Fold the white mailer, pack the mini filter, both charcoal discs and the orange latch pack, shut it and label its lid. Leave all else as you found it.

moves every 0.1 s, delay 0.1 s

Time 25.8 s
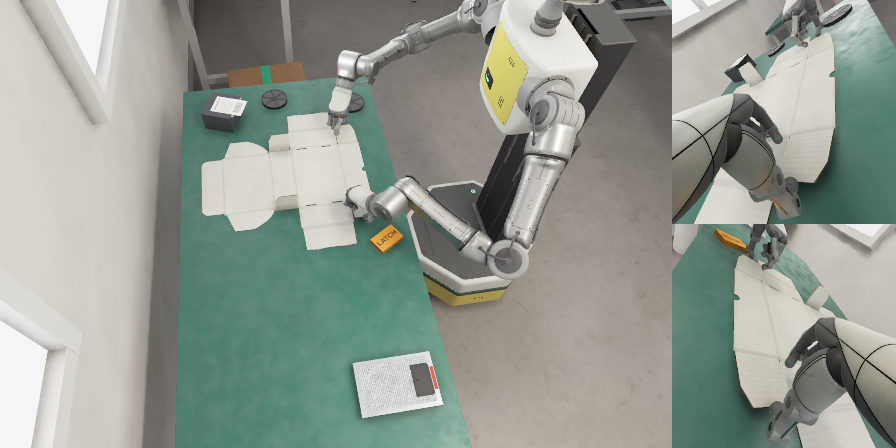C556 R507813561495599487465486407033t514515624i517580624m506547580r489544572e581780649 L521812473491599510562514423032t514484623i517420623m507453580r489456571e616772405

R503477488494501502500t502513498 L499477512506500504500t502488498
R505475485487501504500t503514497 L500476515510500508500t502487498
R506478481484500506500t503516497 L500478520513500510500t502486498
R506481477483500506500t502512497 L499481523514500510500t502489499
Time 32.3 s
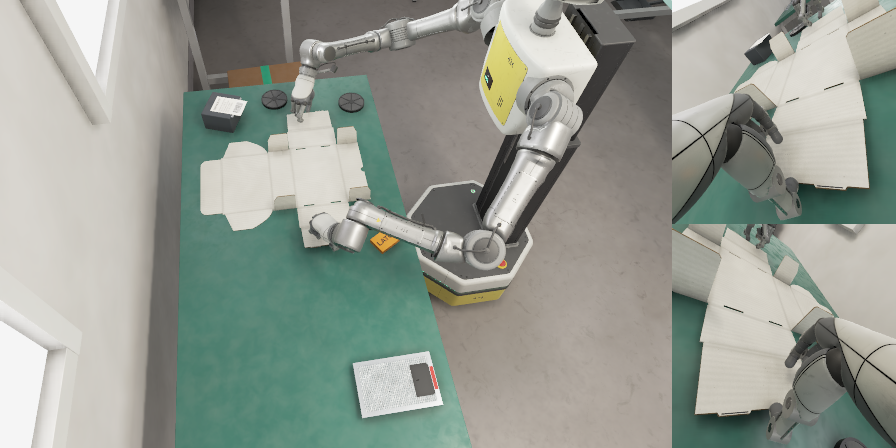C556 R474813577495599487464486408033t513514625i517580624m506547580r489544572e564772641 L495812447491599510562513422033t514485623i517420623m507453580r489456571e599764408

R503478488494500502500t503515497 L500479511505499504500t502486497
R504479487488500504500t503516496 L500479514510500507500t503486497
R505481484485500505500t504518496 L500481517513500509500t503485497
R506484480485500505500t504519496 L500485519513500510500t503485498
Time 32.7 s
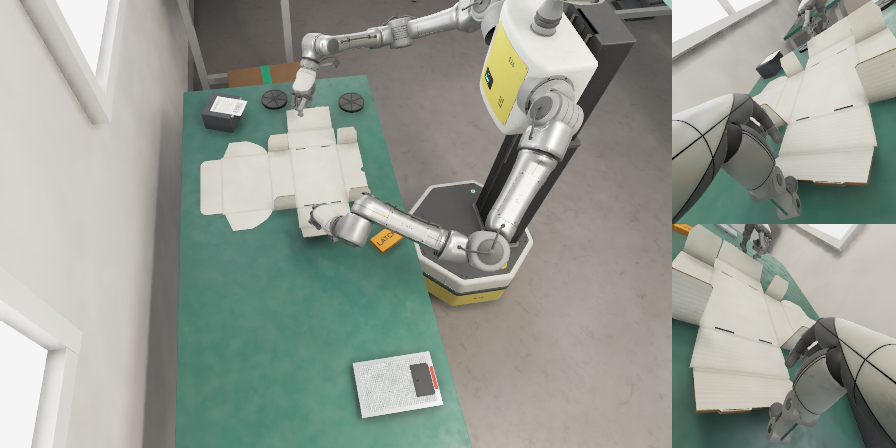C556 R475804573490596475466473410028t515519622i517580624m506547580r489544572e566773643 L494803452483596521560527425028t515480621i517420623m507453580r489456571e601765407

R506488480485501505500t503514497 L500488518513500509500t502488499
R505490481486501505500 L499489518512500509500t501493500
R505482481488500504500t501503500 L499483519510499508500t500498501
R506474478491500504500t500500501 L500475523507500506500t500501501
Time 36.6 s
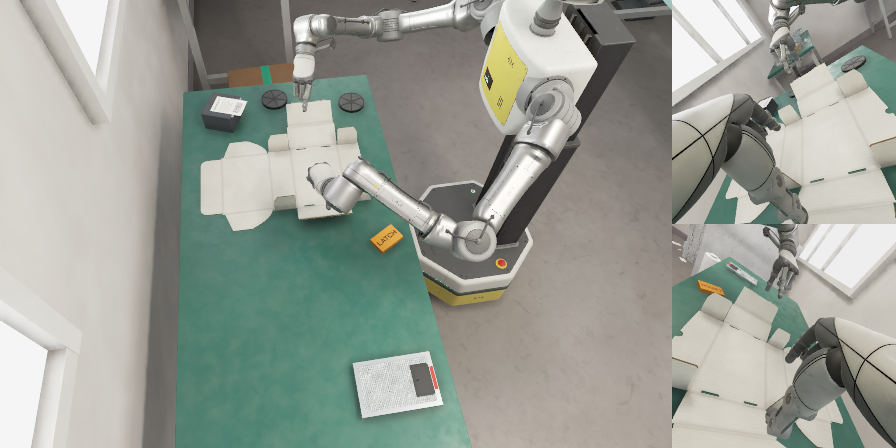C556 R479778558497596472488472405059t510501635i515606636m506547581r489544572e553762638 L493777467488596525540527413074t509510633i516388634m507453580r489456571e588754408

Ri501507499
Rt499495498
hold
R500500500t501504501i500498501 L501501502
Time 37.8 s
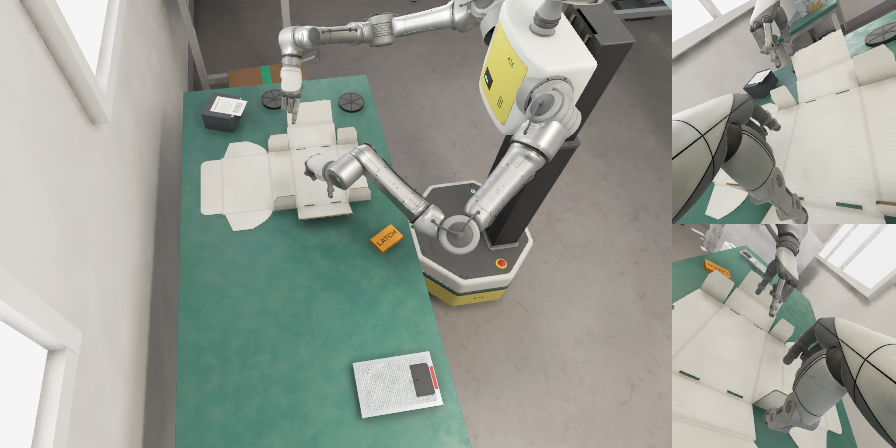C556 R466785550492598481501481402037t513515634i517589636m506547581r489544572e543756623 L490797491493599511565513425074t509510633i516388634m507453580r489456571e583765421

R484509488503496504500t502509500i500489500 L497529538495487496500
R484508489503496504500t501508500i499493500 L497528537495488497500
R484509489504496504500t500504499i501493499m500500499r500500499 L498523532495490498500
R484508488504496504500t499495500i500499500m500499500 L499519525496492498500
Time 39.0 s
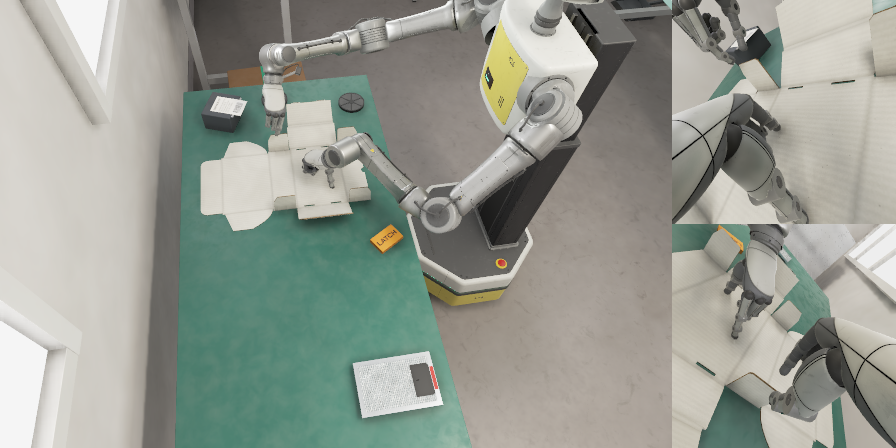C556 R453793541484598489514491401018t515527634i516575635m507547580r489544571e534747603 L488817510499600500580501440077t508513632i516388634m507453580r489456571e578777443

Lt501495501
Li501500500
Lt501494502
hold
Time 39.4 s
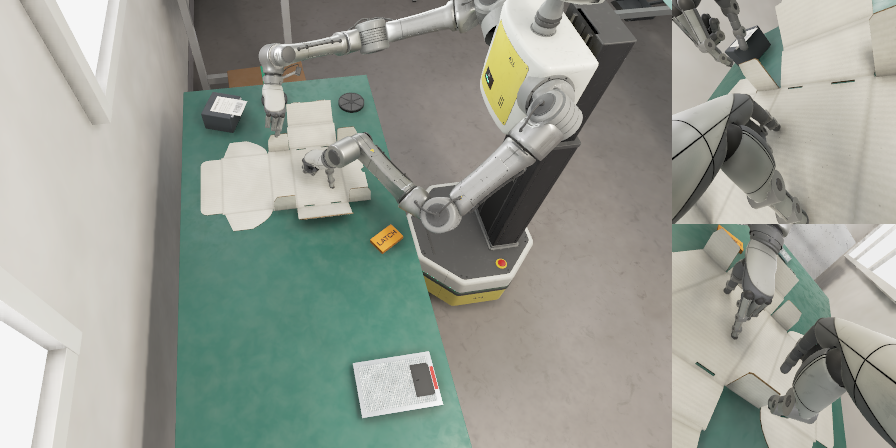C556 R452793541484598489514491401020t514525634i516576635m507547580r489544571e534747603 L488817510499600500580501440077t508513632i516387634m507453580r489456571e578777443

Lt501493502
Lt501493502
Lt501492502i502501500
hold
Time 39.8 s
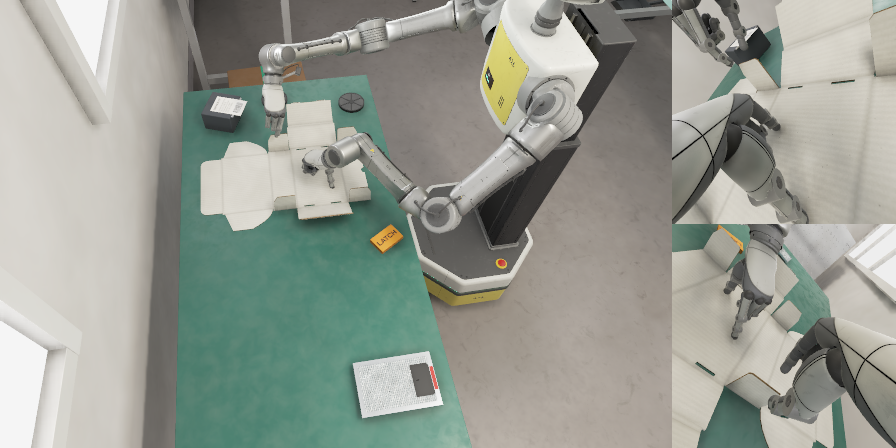C556 R452793541484598489514491401020t514525634i516576635m507547580r489544571e534747603 L488817510499600500580501440077t508513632i516387634m507453580r489456571e578777443

Lt501491503
Li501502501
Lt501490503
Li501503501
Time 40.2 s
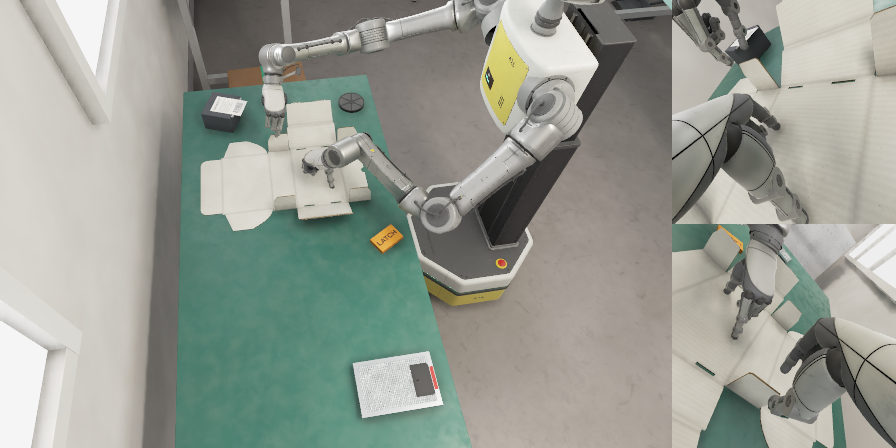C556 R452793541484598489514491401020t514525634i516576635m507547580r489544571e534747603 L488817510499600500580501440077t508512632i516387634m507453580r489456571e578777443

Lt501490502i501504501
R499505499t500503500i500498500 Lt501489503i501506502
R497517497t501505500i500496500 Li501507503
R497523495 Lt502488503i502509503
R498520496t501504500i500496500 Lt502489503i502511503
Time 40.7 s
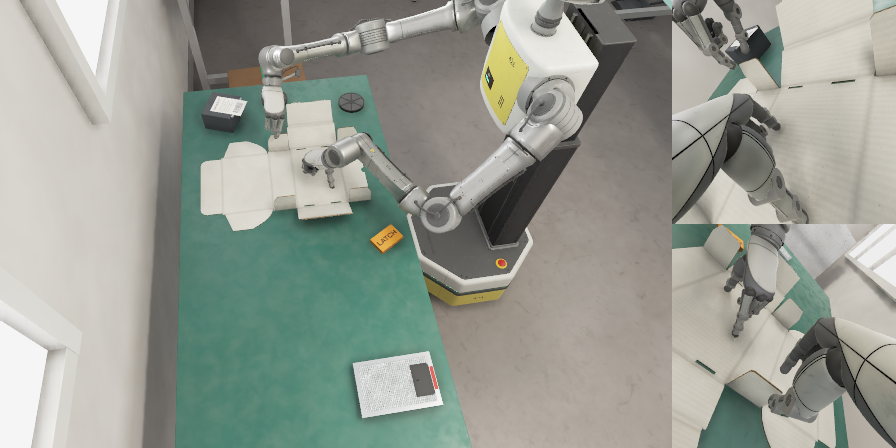C556 R452797541484598488514491401017t515528634i516574635m507547580r489544571e534747600 L488817510499600500580501440077t508512632i516387634m507453580r489456571e578777443

R498512498t500501500i500498500
Rt501510497i502489497m500500498r500500498 Lt501489503i501511503
Rt500501500i500498500m500500501r500500501 Lt501490503i501512503
Rt500504499i500496499m500500499r500500499 Lt501490502i501513503
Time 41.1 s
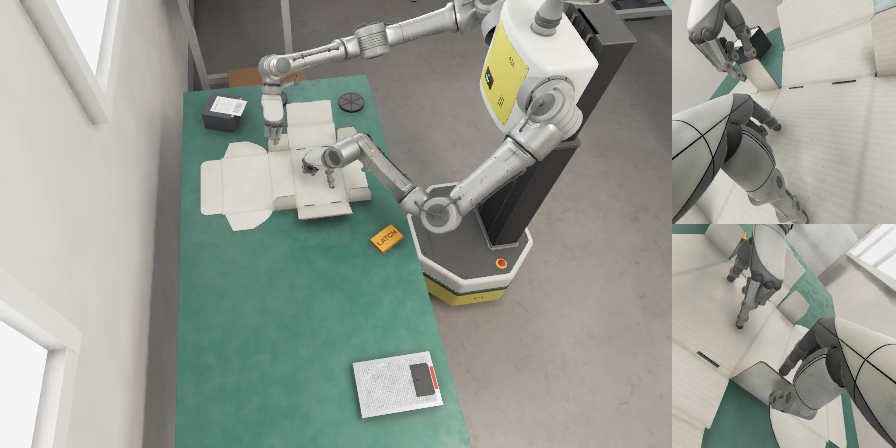C556 R451803540484598488514491401005t516535633i517566634m507547579r489544570e534747596 L488817510498600500580501441077t508513632i517388634m507453580r489456571e578777443

R501500500t499495502i499505502m500500501r500500501 Li501514503
Rt500499501i500500501 Lt501490502
Rt500501501i500499501m500500501 Lt501491502
Rt501505500i500495500 Lt501492502
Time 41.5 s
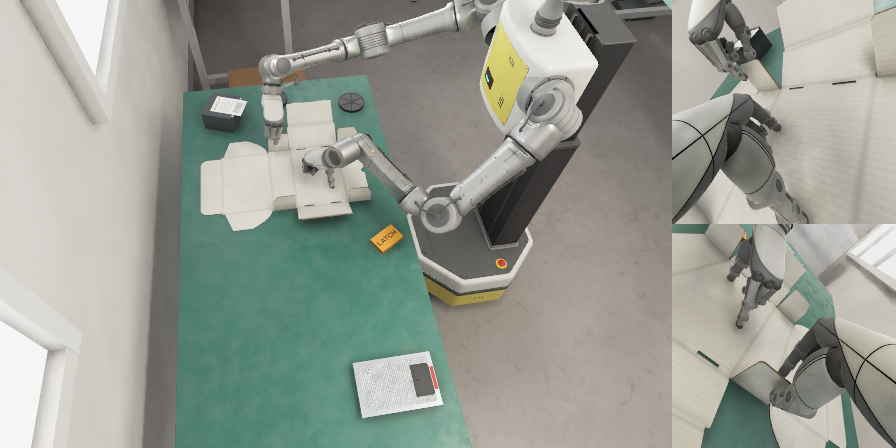C556 R451803540484598489514491401009t516533634i517569635m507547580r489544571e534748596 L488817510498600501580502440077t508514631i517389634m507453580r489456571e579777443

Rt501505500i500495500
Rt501504500i500495500
Rt501504500i501495500
Rt501504500i501494500
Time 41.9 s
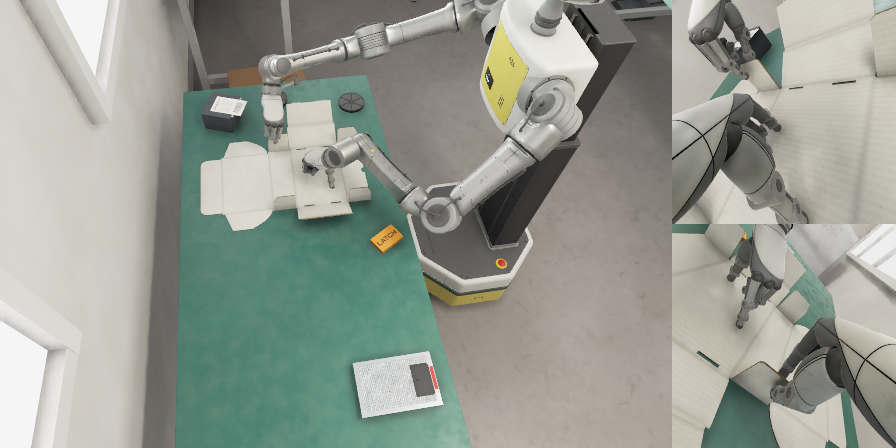C556 R451803540484598489514491401000t517538634i517563636m507547580r489544571e534748596 L488817510498600501580502440077t508514631i517389634m507453580r489456571e578777443

Rt501504500i501495500
Rt500504500i500495499
Rt500501500
Rt501512496i502487495m500500498r500500499
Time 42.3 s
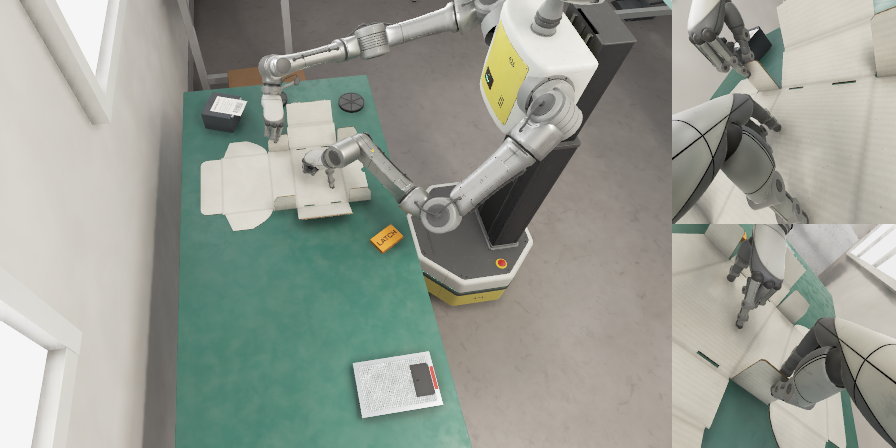C556 R451803540484598489514491401000t517541635i518558636m507547580r489544571e534748596 L488817510498600501580502440077t508514631i517389634m507453580r489456571e579777443

Rt502523490i504477489m500500496r500500497
R502499500t503530485i506471484
R507496501500500502500t503529486m500500497r500500497
R513493502499500504500t503528486i505471484m500500497r500500497
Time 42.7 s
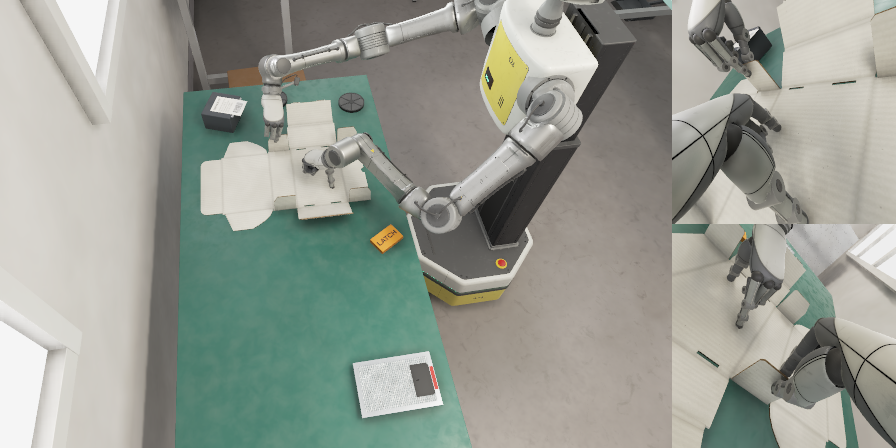C556 R451802540484598489514491401000t517543634i518556635m507547576r489544568e535750599 L488817510498600501580502440077t508514631i517389634m507453580r489456571e579777443

R518493502499500505500t503528486i506471485m500500497r500500497
R520495502499500504500t503528486m500500497r500500497
R520497502499500504500t503528486m500500497r500501497
R520499501499500504500t503528487m500500497r500501497
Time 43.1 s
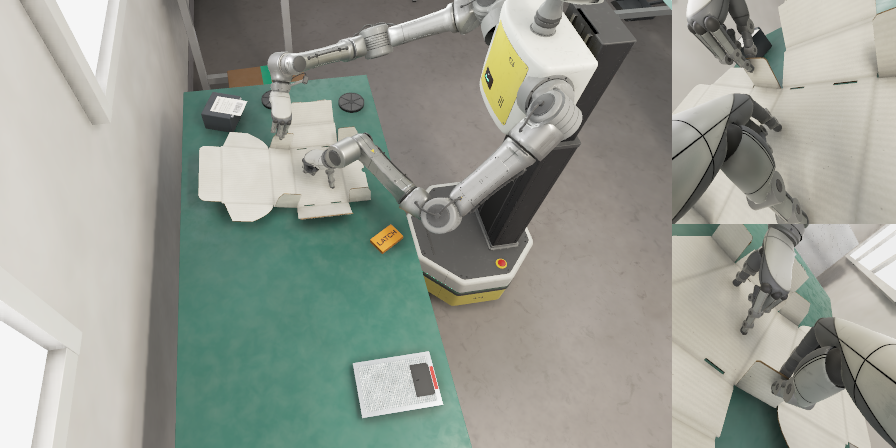C556 R458800541476596488515491402000t517543634i518556635m507547573r489544565e541759612 L488817510498600501580502440077t508515631i518390635m507453580r489456571e579777443

R520501501499499504500t503528487m500500497r500501497 Li499512503
R520503502499499504500t503528487m500500497
R520505501499500504500t503528487m500501498r500501498 Li498512503
R520507501500500503500t503528487m500501498
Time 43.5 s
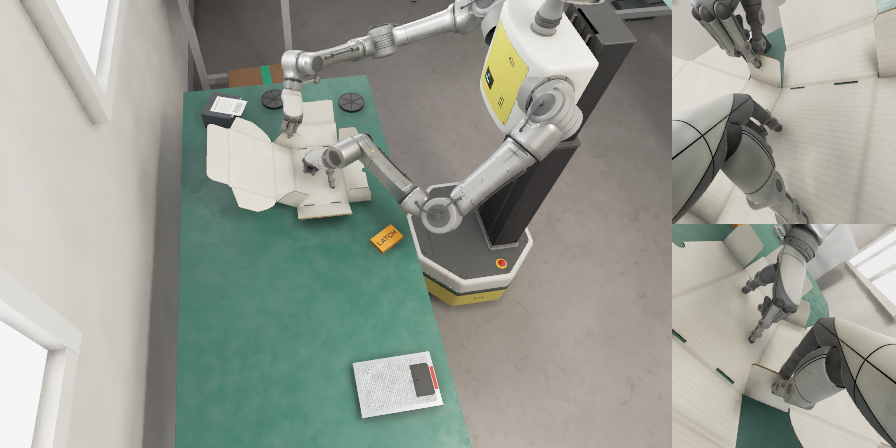C556 R465799542469594486516491402000t517544633i518556635m507547569r489545561e547765620 L488817510498600501580502440077t508514631i518390635m507453580r489456571e579777443

R519509502500500503500t503528487r500502499
R518511501499500504500t503528487 Li499511502
R517512501499499504500t503528487 Li499510502
R516513502500499503500t503528487
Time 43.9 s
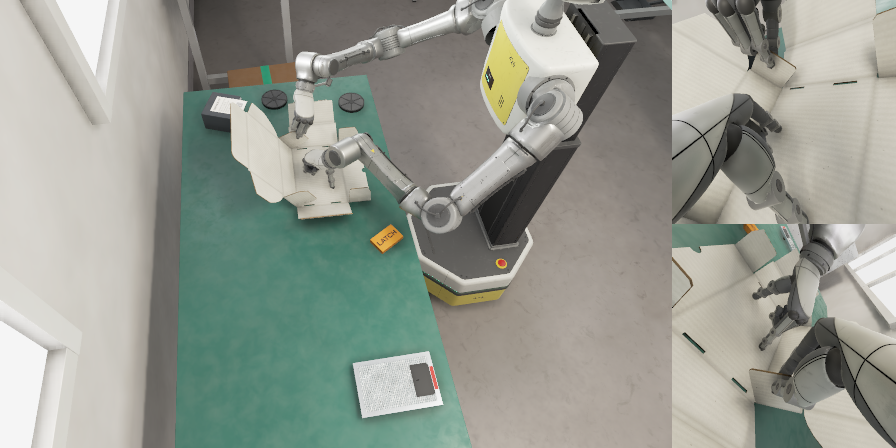C556 R472801542462591485516491402000t517544633i518556635m507548568r489547560e554771625 L488817510498600501580502440077t508514631i516391635m507453580r489456571e579777443

R515515501500500503500t503528487 Li499509502
R514515501499500504500t502523490i505476488 Li499510502
R510512501t501509497i502490496
Rt500499500i500501500
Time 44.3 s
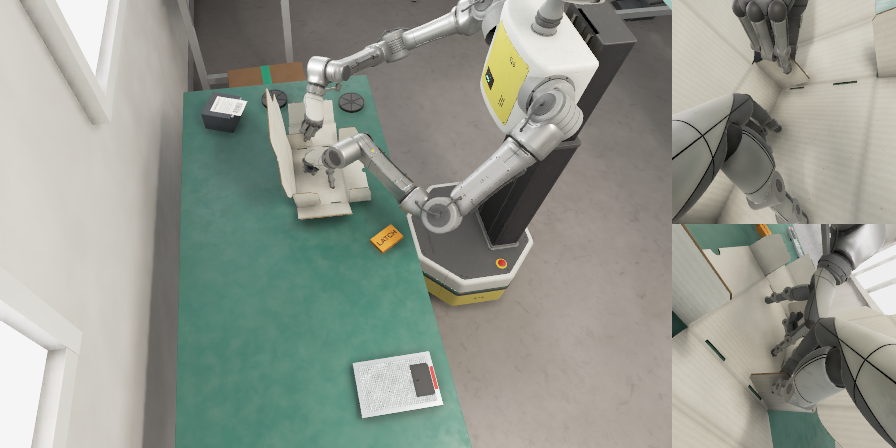C556 R478806543456589484517491402000t517544633i518556635m507548568r489547560e560776629 L488817510498600501580502440077t508514631i516390635m507453580r489456571e579777443

hold
R500502499t500499500 Li499511502
Ri500500499
Rt500498500i500502500 Li499512502
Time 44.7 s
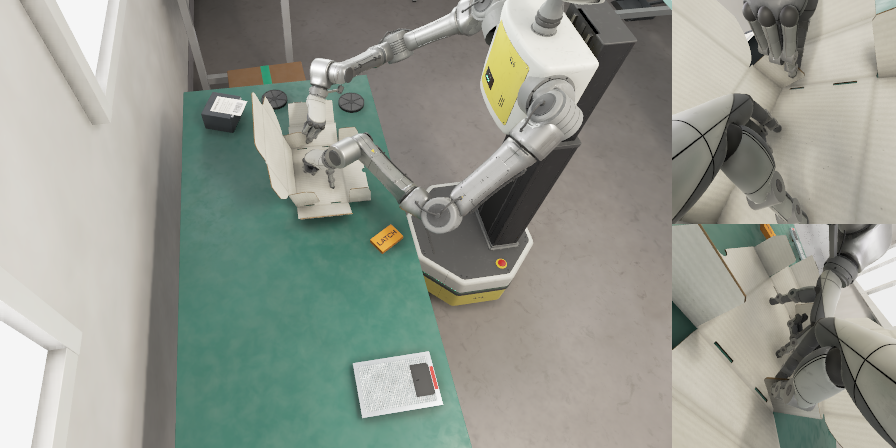C556 R479807543457589484517491402000t517541634i518558636m507548568r489547560e560777629 L488817510498600501580502440077t508514631i516390635m507453580r489456571e579777443

Rt499494500i499508500m500499505r500498504
Rt498490500i498511500r500497507
Ri499510500m500499508r500497507
Rm500500505r500499506
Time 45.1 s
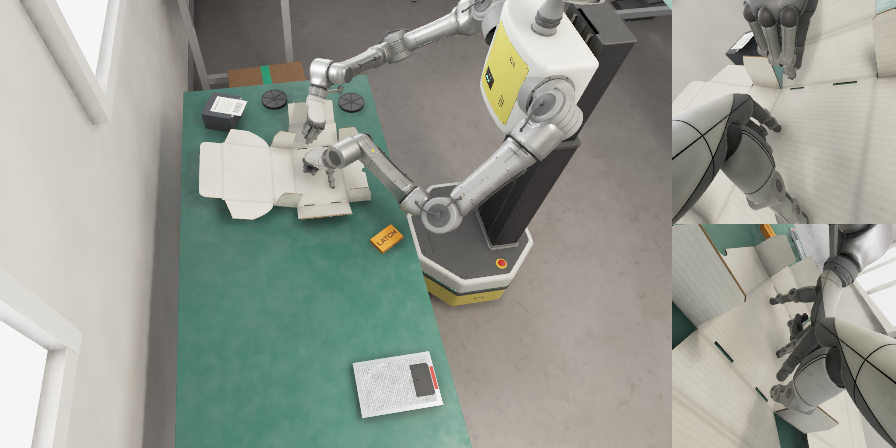C556 R479807543457589484517491402006t516535634i517566635m507547572r489544565e560777629 L488817510498600501580502440077t508515631i516390635m507453580r489456571e579777443

Rm500501504r500500504
R501499499t500499500m500500502r500500503
R509491501t499495500i499504500m500500502
R519482504t499494500i499506500m500500502
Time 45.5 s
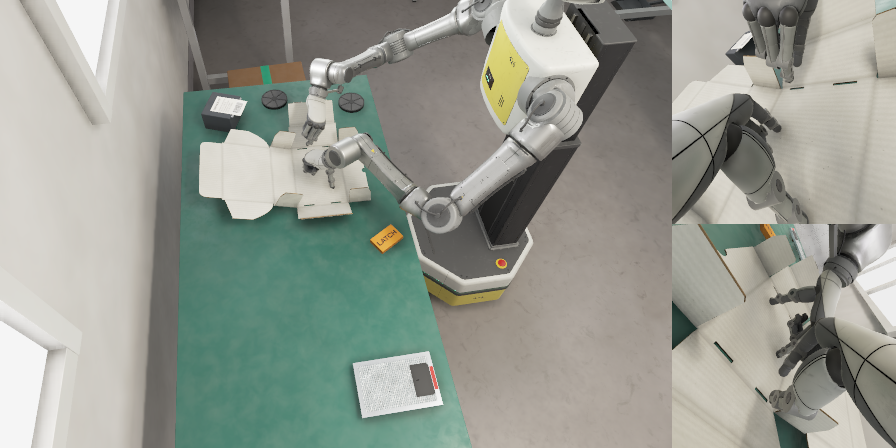C556 R479806543457589484517491402011t515531634i517570635m507547577r489544570e560777630 L488817510498600501580502440077t508515631i516390635m507453580r489456571e579777443

R532480507500500499500m500500502 Li500512503
R541483508
R546487508501500498500m500499501
R548491508
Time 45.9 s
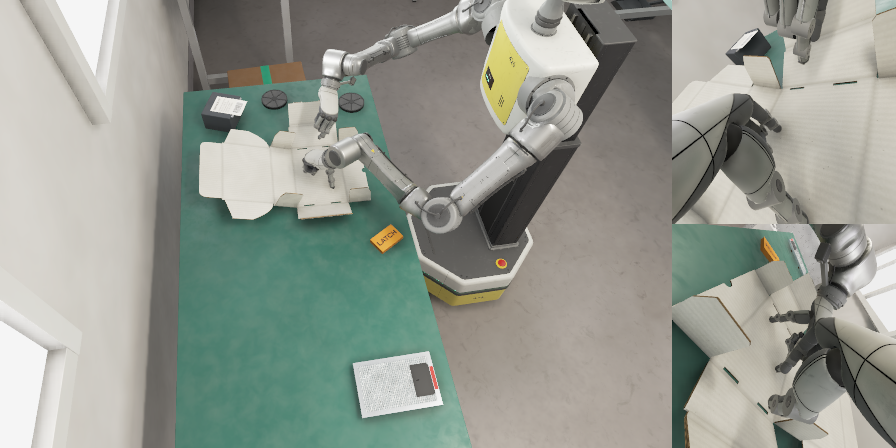C556 R494798546457589484517491402020t515526634i516576635m507547579r489544571e568778639 L488817510498600501580502440077t508515631i516391635m507453580r489456571e579777443

R548493508
R545493507500500498500
R538494506
R530496504
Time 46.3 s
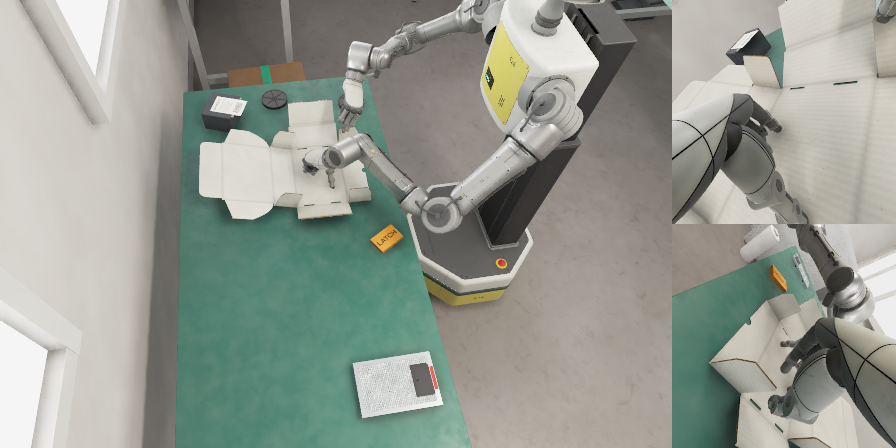C556 R514795550459590485516491402019t515526634i516576635m507547580r489544571e578780648 L488817510498600501580502440077t508515631i516391635m507453580r489456571e579777443

R517498502
R506500500
hold
hold
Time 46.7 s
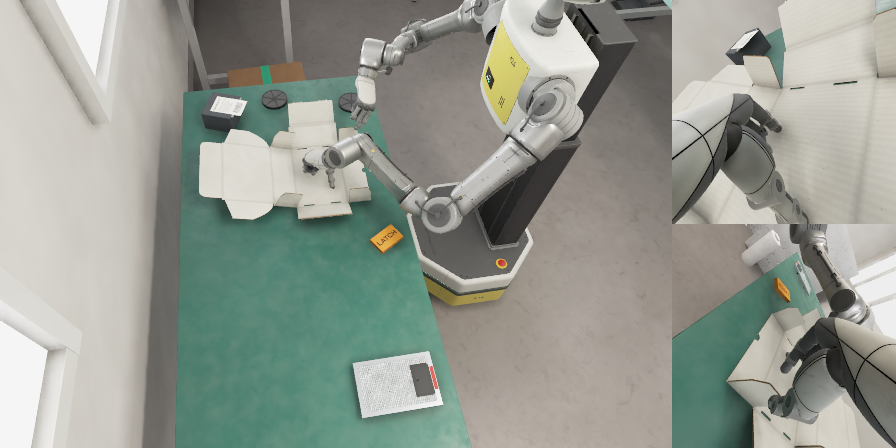C556 R520794551459590485517491402019t515526634i516576635m507547580r489544571e580780649 L488817510498600501580502440077t508515631i517391635m507453580r489456571e579777443

hold
hold
hold
R499500499
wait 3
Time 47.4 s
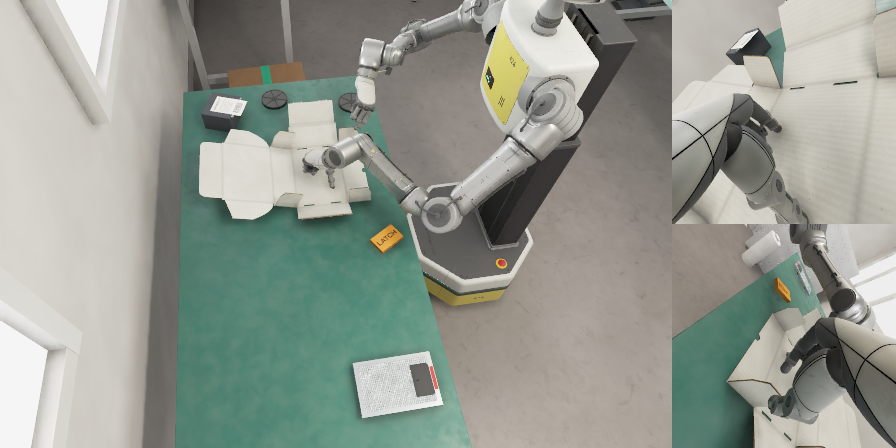C556 R520794551459590485517491402020t515526634i516576635m507547580r489544571e580780649 L488817510498600501580502440077t508515631i517391635m507453580r489456571e579777443

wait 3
R497512497t500501500i500497500
R494522495500501500500t500504501i500495500e507512490 Li499512502
R494521495i500495500
R495514496500501500500t500504500i500495500
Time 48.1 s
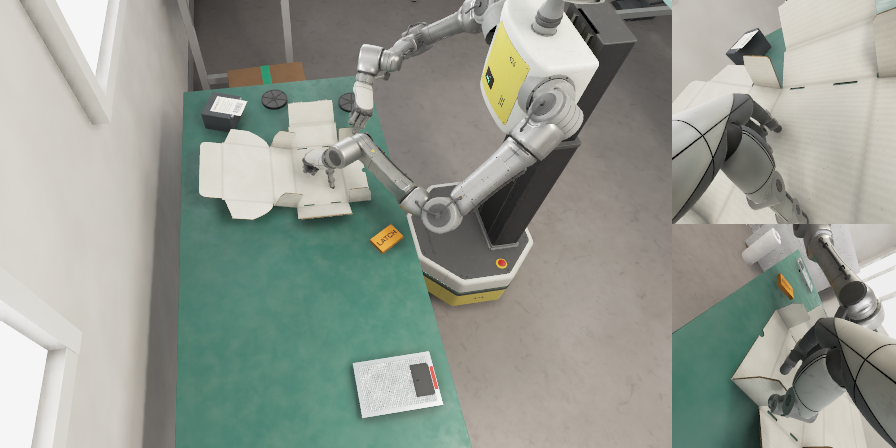C556 R518801550460590485516491402015t515528635i516572636m507547580r489544571e582783646 L488817510498600501580502440077t508515631i516391635m507453580r489456571e579777443

R497507498t500504499i500496499
R499502499t501511497i502489497m500500498r500500498
Rt500501500i500499500m500501500r500500501
Rt500505499i501495499m500500499r500500499
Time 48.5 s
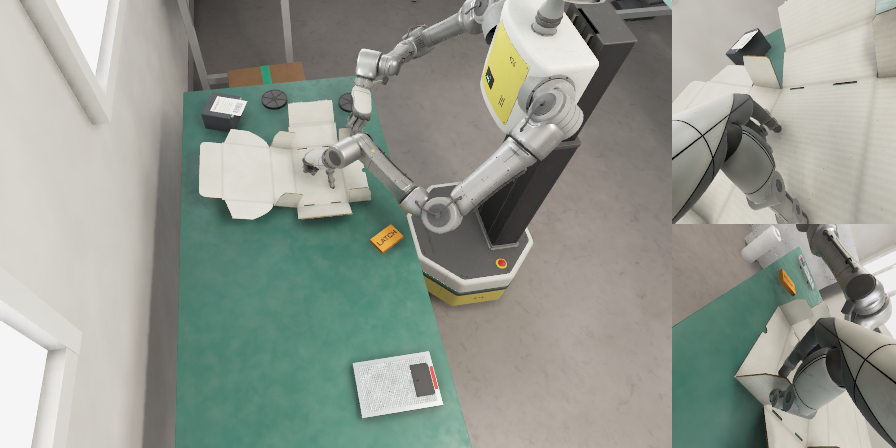C556 R518803549459590485515491402003t516536633i517564634m507547579r489544570e583784646 L488817510498600501580502440077t508515631i516391635m507453580r489456571e579777443

Rt499496501i499505501m499500502r500500501
Rt500500501i500500501r500500501
Rt500501501i500500501
Rt501503501
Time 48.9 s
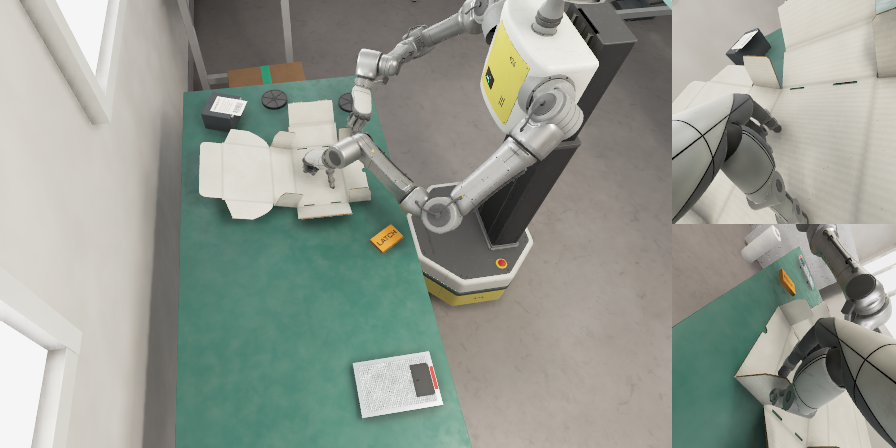C556 R518803549459590485515491402006t516534634i517567635m506547580r489544571e583784646 L488817510498600501580502440077t508515631i516391635m507453580r489456571e579777443

Rt501505500i500495500
Rt501505500
Rt501505500i500496500
Rt501504500i501495500
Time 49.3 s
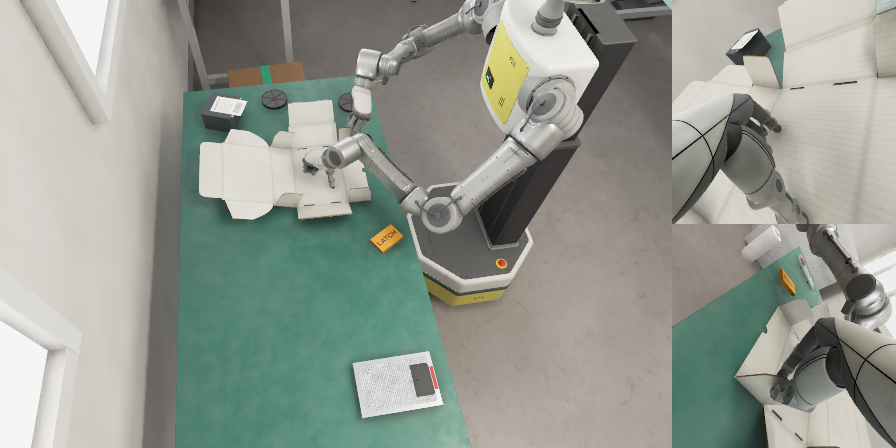C556 R518803549459590485515491402000t517540634i517562635m506547581r489544572e583784646 L488817510498600501580502440077t508515631i516391635m507453580r489456571e579777443

Rt501504500i501495500 Li500512503
Rt501504500i501495500
Rt500504498i500495498
Rt501516494i502484493m501500497r500500497
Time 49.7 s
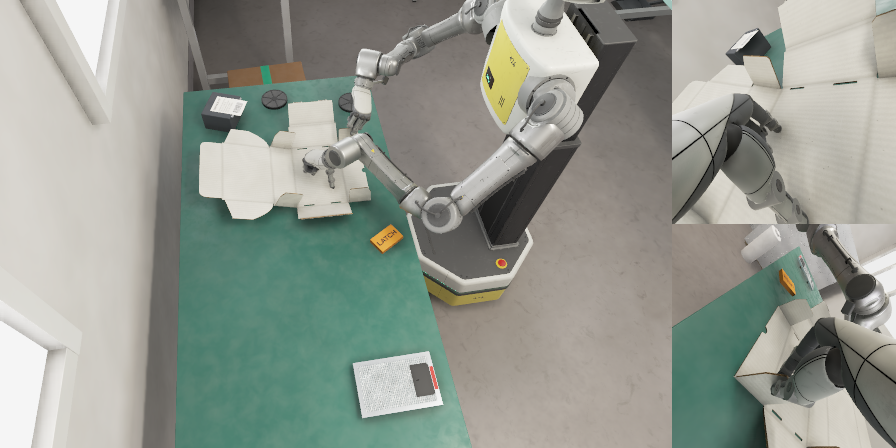C556 R518803549459590485515491402000t517542635i518558636m506547581r489544572e583784646 L488817510498600501580502440077t508515631i516391635m507453580r489456571e579777443

Rt503526488i505474487
R499499499t504530486i506472485m500500496r500500497 Li500511502
R493496498501500497500t504530486m500500496r500500497
R487492497501500495500t503529486r500500497
